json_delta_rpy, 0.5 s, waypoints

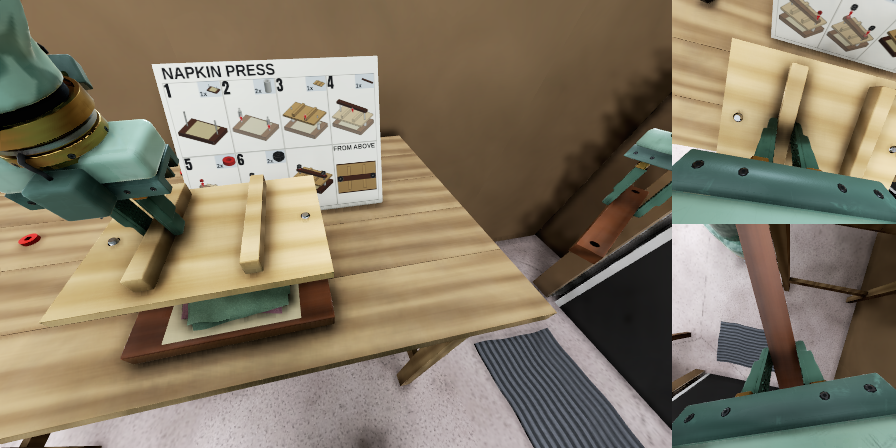R 448 -617 76, -9 19 -98, 92 39 -1, 33. L 469 153 157, 20 -1 -98, -1 -100 1, 20. Base. Head -12 46. Camera 242 -17 353, 68 -14 -72, -20 -98 0

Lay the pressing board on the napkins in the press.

{"right": {"position": {"x": -0.8, "y": 0.3, "z": 1.0}, "rotation": {"roll": 0.2, "pitch": -0.7, "yaw": -0.1}, "grip": 0.00}, "left": {"position": {"x": -0.2, "y": 0.8, "z": -4.9}, "rotation": {"roll": -0.5, "pitch": 0.0, "yaw": 0.0}, "grip": 0.00}, "base": {"forward": 0.0, "left": -0.1, "turn_left": 0.0}}
